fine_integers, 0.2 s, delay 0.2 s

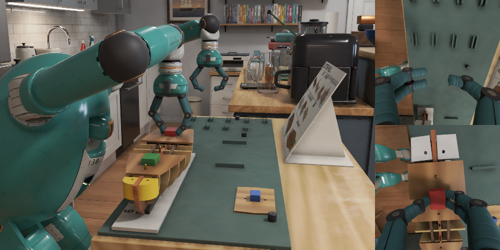R 381 -81 126, 0 0 -100, 100 -1 0, 25, tips 0 -21 145, 12 21 146, -12 21 146. L 434 344 164, 0 -1 -100, 100 0 0, 35, tips 0 27 129, 12 -26 131, -12 -25 131. Base. Camera 597 -1119 384, -16 96 -23, 99 16 0
38113,-8082,12645,22332,22065,41,2476,0,-2090,14476,1151,2077,14630,-1152,2116,14598,43370,34450,16431,22186,22187,-98,3505,0,2663,12946,1151,-2568,13112,-1151,-2535,13098,0,0,0

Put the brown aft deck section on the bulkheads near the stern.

38102,-8089,11976,22333,22063,42,970,0,-785,13977,1152,874,14231,-1152,1114,14297,43367,34453,16431,22186,22189,-99,3512,0,2685,12950,1152,-2519,13101,-1151,-2474,13086,-1,-3,0
